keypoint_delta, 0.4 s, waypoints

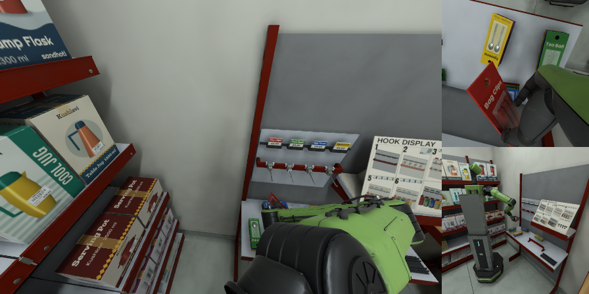R 271 674 383, 47 25 84, -14 97 -21, 26, tips 15 18 125, 15 73 125, 6 44 68, -10 41 60. Base. Head -44 38. Camera 924, 0 62 79, 100 0 0

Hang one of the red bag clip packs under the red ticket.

R503499497497515497501486504t500505500i501494499m500500500r500500500 B532501536 E500500
